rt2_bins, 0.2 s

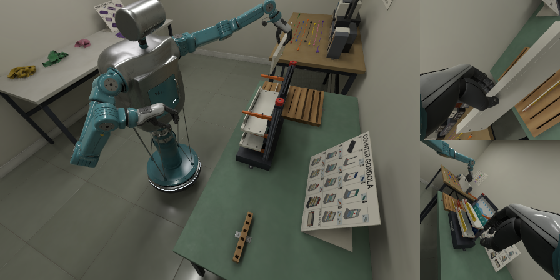R 430 -232 1113, 25 43 -87, 44 75 50, 19, tips 15 30 125, 24 64 126, 6 64 125. L 520 682 1106, -4 21 -98, -98 -17 0, 14, tips 14 -33 124, 23 -62 125, 6 -62 125. Base. Camera 878 -576 1600, -41 53 -74, 82 57 -5

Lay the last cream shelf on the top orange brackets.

0 128 128 128 128 128 128 201 128 128 128 128 128 128 128 128 128 128 126 130 128 127 128 255 128 128 128 128 128 128 128 128 128 128 128 128
